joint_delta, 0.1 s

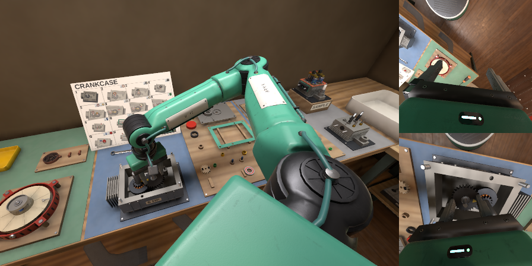R joints 92 53 -105 125 -97 79 -96, 458 -216 80, 0 0 -100, 19 98 0, 52. L joints 152 55 -124 108 126 -99 46, 465 316 428, 0 0 -100, 0 100 0, 110. Torso joints 629. Base. Head -49 42. Camera 110 -62 597, 49 -56 -68, -75 -66 0

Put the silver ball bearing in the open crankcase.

R511504509504515511498500 B500500500 E501500
